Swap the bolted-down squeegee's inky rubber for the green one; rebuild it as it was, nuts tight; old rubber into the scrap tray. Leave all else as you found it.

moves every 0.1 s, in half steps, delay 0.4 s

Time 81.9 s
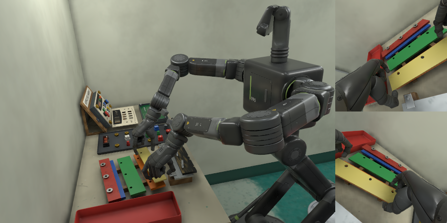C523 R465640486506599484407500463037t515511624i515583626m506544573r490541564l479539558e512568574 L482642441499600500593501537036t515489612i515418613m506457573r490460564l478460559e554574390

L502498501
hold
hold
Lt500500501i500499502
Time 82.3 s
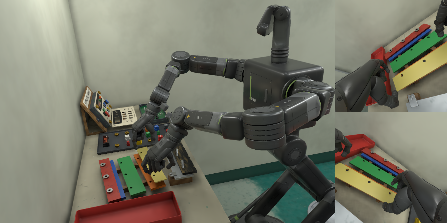C523 R465635486506599485407500463037t515511624i515583626m506544574r490541566l478539559e512565574 L482637440500600500593500537036t515489612i515418613m506457574r490460566l479460559e555572389

Lt501504505i501494507m499499511
Lt501512510i503485511m498485535
Lt500519509i504481508m499463546
Lt500518505i507486503m501443536
Li506494500m502454516
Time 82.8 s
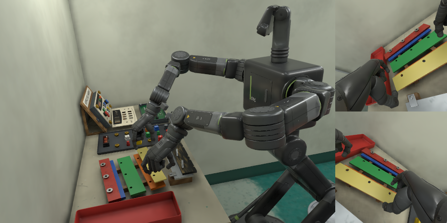C523 R465635486506599485407500463037t515511624i515583626m506544574r490541566l478539559e512565574 L482637441500600500593500537037t515489613i515417615m506457575r490460566l479460559e555572389

Lt500504500i504498500m501472502
hold
hold
Lt500501500
